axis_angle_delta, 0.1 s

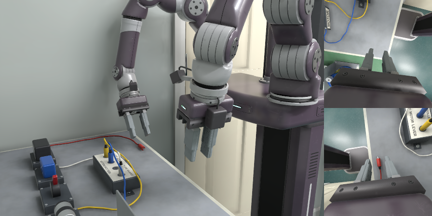R 372 -137 54, -1 57 -82, 100 2 1, 40. L 415 278 154, 0 -21 -98, -100 0 0, 28. Base. Camera 750 791 418, -43 -86 -27, -89 45 -1

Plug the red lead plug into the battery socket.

right position: 0.1 -0.1 -0.9; gripper: 2.8
left position: 0.0 0.0 0.0
